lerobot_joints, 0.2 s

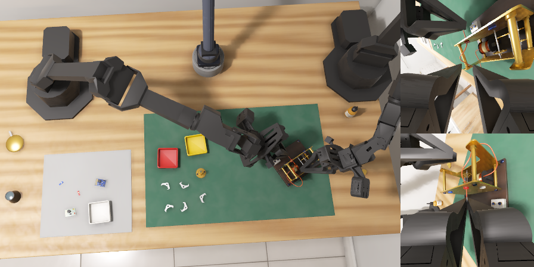R joints 64 51 52 31 32 -156, 324 192 77, 7 77 -63, 37 -61 -70, 0. L joints 18 0 128 64 43 -26, 381 236 102, 18 -70 -69, 5 71 -71, 17. Camera 530 -54 1071, -27 1 -96, 6 100 0
{"right_j1.pos": 63.7, "right_j2.pos": 50.7, "right_j3.pos": 52.0, "right_j4.pos": 31.0, "right_j5.pos": 32.1, "right_j6.pos": -155.9, "right_grip.pos": 0, "left_j1.pos": 17.8, "left_j2.pos": 0.4, "left_j3.pos": 127.8, "left_j4.pos": 63.7, "left_j5.pos": 43.0, "left_j6.pos": -26.3, "left_grip.pos": 26}

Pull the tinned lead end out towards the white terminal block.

{"right_j1.pos": 63.8, "right_j2.pos": 50.7, "right_j3.pos": 52.0, "right_j4.pos": 31.0, "right_j5.pos": 32.1, "right_j6.pos": -155.9, "right_grip.pos": 0, "left_j1.pos": 16.1, "left_j2.pos": 4.6, "left_j3.pos": 121.6, "left_j4.pos": 54.7, "left_j5.pos": 49.6, "left_j6.pos": -11.2, "left_grip.pos": 26}
